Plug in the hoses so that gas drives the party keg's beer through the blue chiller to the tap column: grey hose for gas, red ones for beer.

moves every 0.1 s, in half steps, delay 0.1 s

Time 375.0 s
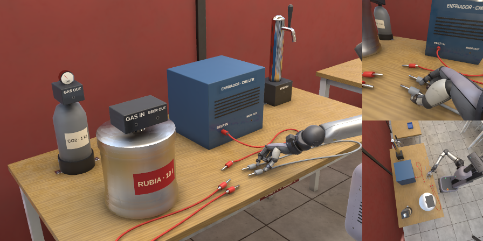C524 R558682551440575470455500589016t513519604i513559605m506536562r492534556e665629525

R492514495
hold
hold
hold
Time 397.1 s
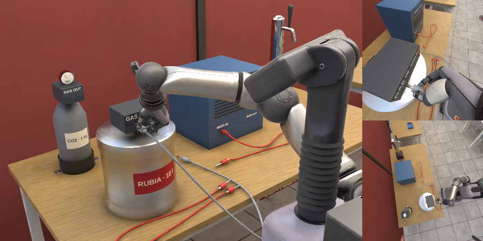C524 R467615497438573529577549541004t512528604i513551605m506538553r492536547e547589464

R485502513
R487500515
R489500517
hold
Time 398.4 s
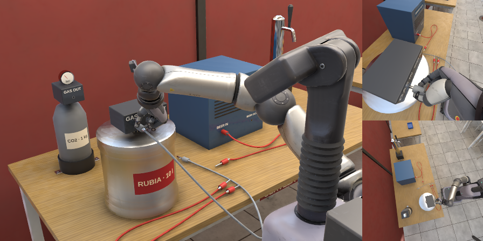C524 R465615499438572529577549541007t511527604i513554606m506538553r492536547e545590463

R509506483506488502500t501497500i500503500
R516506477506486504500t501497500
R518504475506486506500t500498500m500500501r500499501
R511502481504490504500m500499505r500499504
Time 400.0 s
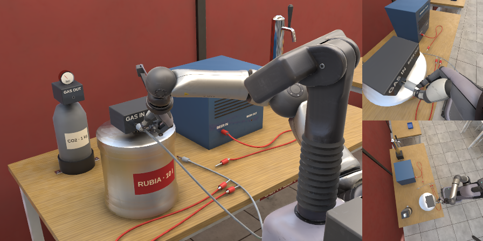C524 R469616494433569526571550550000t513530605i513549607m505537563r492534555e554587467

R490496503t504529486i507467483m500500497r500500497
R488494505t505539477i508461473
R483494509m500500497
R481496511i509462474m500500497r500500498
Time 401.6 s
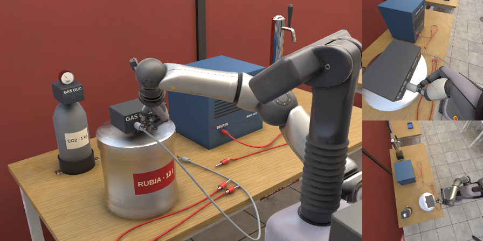C524 R466613497437573528576549542000t511541602i513548607m505538555r492535549e545590463

R483512515m500499503r500500502
R490508507t502496501i501492497m500500503r500500503
R498504500t502489502i500502499m500500504r500499504
R498504498t502484502i499509499m500500504r500499504
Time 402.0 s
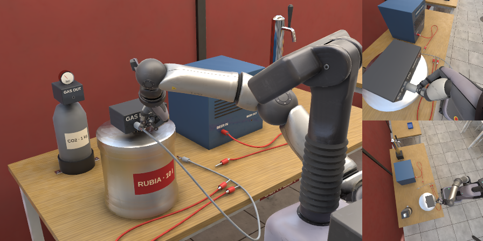C524 R467614497437573528576549542000t511538602i513547606m505537558r492535552e545590463

R498504498t502483502i499510499m500500502
R498506496i499510499m500500502r500500502
R500508494t500496500
R500510494i500502500
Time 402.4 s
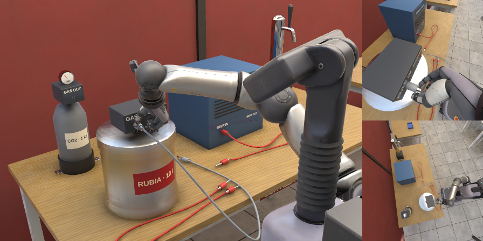C524 R466615497437573528576549543013t513522604i513557605m505537562r492534555e547589464

R500510494i500499500
R500508496
Ri500499500
hold
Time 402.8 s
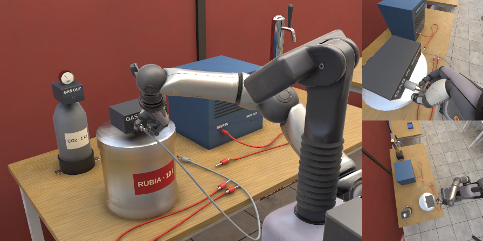C524 R466616496437572528576549543013t512522604i513557605m505537563r492534556e548589465

hold
Rt500504500i500498500
R500496498i500497500
R500492498t500504500i500497500
Rt500504500i500497500
Ri500497500
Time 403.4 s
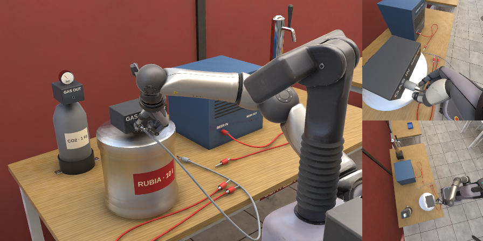C524 R466616497437573528576549543009t513525604i513556605m505537563r492534556e548589465

Rt500503500i500496500
R500498498t500504500
R498496500i500496500
R494496502t500504500i500496500
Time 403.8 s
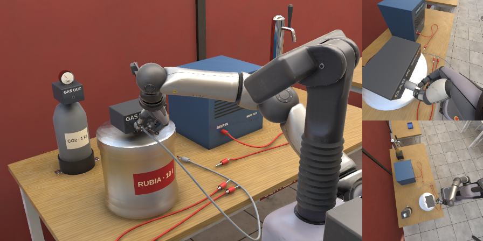C524 R466616496437572528576550543002t513529604i513551605m505537563r492534556e548589464

R492496505t500504500i500498500
R490496505t500504500i500501500
R488496507t501506498i501491497
R487496509t503518492i504477491m500500497r500500498
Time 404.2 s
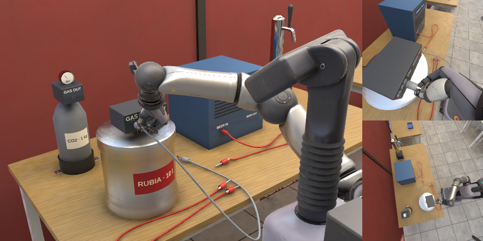C524 R465615497437573528576549543000t511533604i513553606m505537563r492534556e546589464

R485496511t506528483i507465481
R483496513t507530481i509462478r500500497
Rm500500497
Ri509462477r500500498
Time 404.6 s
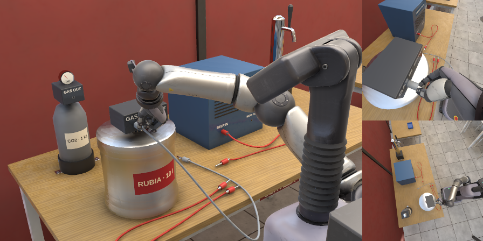C524 R465614497438573527576549542000t511538602i513553606m505537560r492534554e544590463

Ri509461477m500500497r500500498
Rm500500497r500500498
hold
R487502513t506525484r500500498
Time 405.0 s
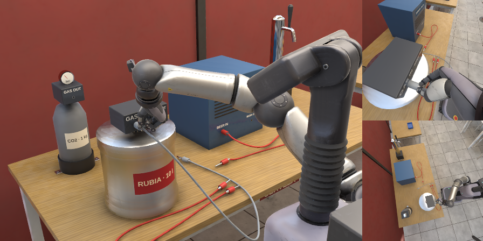C524 R465614497438573527576549542000t511540602i512554606m505537557r492534551e543590462

R494504508t505516491i506469485m500500501r499500500
R500508502t502497500i502488496m500500502r500500503
R500508500t501483503i500503499m500500506r500499505
R500504500t501481502i500506499r500500505
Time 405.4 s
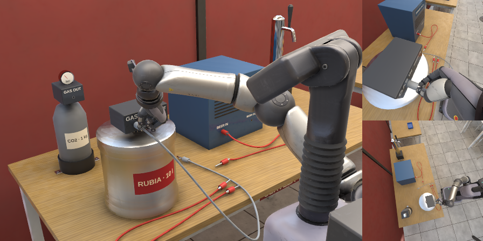C524 R465614497438573528576549542000t511537602i513553606m505537556r491534551e545590463

R504492496t502482502i500507500m500500504
R514478495t501491501i500506500
R535464492t500498500i500502500
R555458493502500498500t500502500i500499500
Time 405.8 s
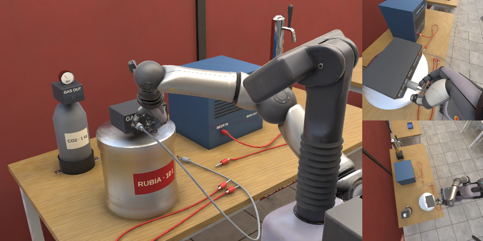C524 R466614497437573528576549543018t513518605i513560605m505537562r491534556e547589464

R578466505504500496500
R595482518506500494500
R610504533506498492500
R617522544509498491500
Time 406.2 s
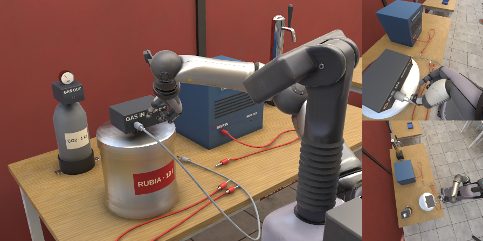C524 R478608498438573529576547544016t513520605i513559605m505537562r491534556e558584466

R621534550511500489500
R623538552511500489500
R621538554511500489500
R623538554511500489500
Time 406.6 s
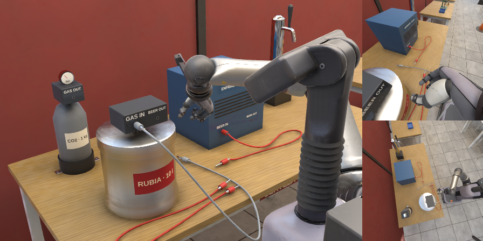C524 R499613506442574534579540547016t513520605i513559605m505537562r491534556e578584472

R621538552511498489500
R621538552511498491500
R621538552511498491500
R621538552511500489500
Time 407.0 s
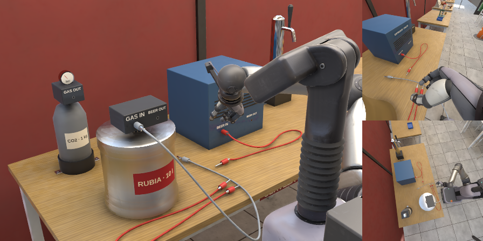C524 R521620516446575538580532550016t513520605i513559605m505537562r491534556e598590475

R621538552511500489500
R617538552511500489500
R607534547511498491500
R594530540508498493500
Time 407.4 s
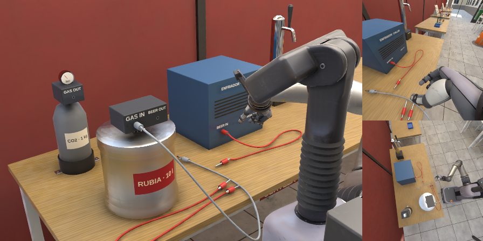C524 R543627526450576543582524553016t513520605i513559605m505537562r491534556e616599473

R570522531506500494500
R549514521504500494500
R525506512
R510502505502500498500
